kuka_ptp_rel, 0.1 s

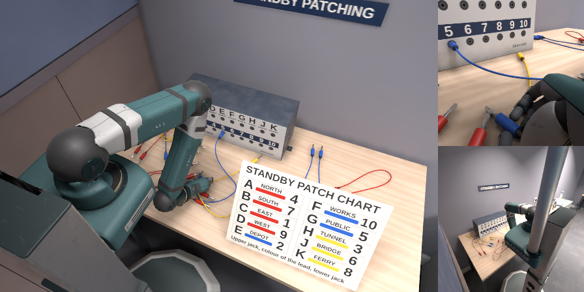R joints 16 96 122 -93 55, 388 -56 -3, 57 35 -74, 55 -84 3, 9, tips 19 29 106, 18 64 108, 6 43 75. Torso joints 792. Base. Camera -154 -431 963, 58 30 -76, 41 -91 -5

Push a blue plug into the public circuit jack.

GRIP(5.6)
SET_thumb({thumb_x -0.8, thumb_y 1.0, thumb_z -0.2})
